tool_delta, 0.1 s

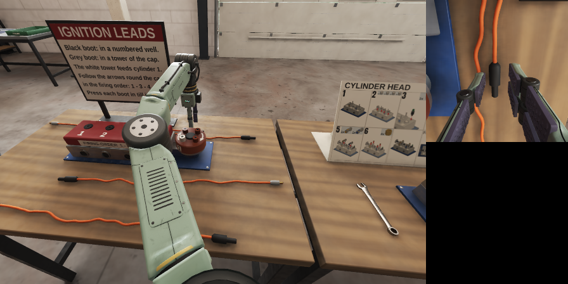R -96 439 658, 0 100 0, 10 0 100, 31. Base. Camera 502, 0 65 76, 100 0 0

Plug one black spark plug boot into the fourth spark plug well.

R500500499500500500500 B500500500
